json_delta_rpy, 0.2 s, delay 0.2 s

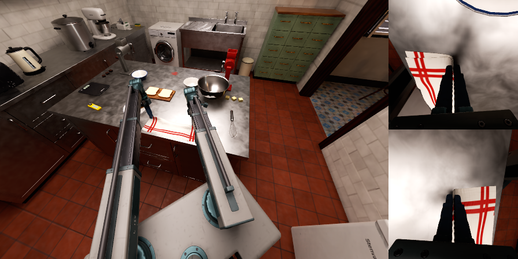R 516 -340 28, -34 -3 -94, -69 69 22, 3. L 762 -95 28, -34 -5 -94, 69 -69 -21, 3. Camera 28 -38 708, 54 -31 -78, -49 -87 0

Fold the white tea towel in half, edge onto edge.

{"right": {"position": {"x": 6.3, "y": -9.3, "z": -0.2}, "grip": 0.00}, "left": {"position": {"x": 5.6, "y": -7.9, "z": 0.2}, "grip": 0.00}}
